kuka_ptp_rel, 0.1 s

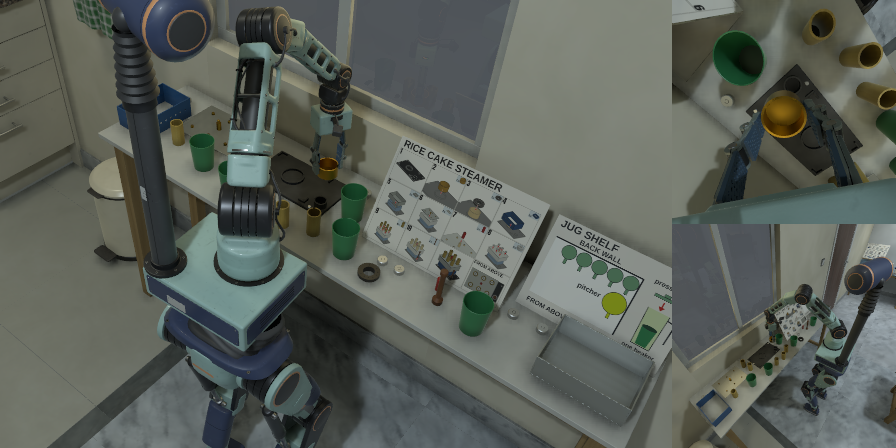R joints -33 41 -26 99 23 46 -64, 523 123 143, -1 0 -100, -86 50 1, 59. Torso joints 401. Base. Camera -731 -645 1308, 63 36 -69, 55 -83 6

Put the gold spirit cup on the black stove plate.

PTP_REL {A1 -1.35, A2 2.12, A3 0.62, A4 -2.92, A5 0.05, A6 0.70, A7 2.61}
GRIP(49.3)
